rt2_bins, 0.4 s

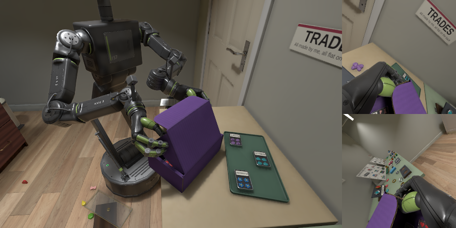R 650 -274 154, 94 25 -22, 22 -96 -15, 3, tips 16 40 123, 21 54 126, 4 62 124, -12 63 121, -27 56 109. L 658 -57 160, 89 -28 -35, -23 -95 18, 0, tips 14 -39 125, 21 -52 125, 4 -55 125, -13 -56 123, -27 -57 109. Base. Camera 879 -519 481, -53 63 -56, 76 65 0

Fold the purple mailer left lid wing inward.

0 119 127 117 126 96 130 255 128 128 128 128 128 128 128 128 128 128 128 128 128 128 128 114 128 113 126 80 129 255 128 128 128 128 127 128 128 128 128 128 129 127 128 128 128 128 128 128
